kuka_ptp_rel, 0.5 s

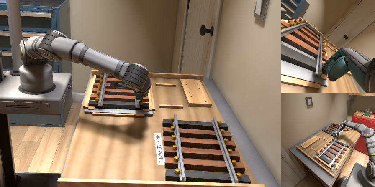R joints 65 66 53 52 5 90 -98, 487 -213 70, 3 29 -96, 34 90 28, 0, tips 18 37 67, 14 42 105, 5 37 63. Torso joints 464. Base. Camera 421 -1274 578, 5 91 -41, 100 -3 6

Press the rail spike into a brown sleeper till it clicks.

PTP_REL {A1 3.62, A2 -6.78, A3 3.90, A4 16.04, A5 1.98, A6 -9.86, A7 2.67}
SET_index({index_x 0.6, index_y -0.1, index_z -0.2})
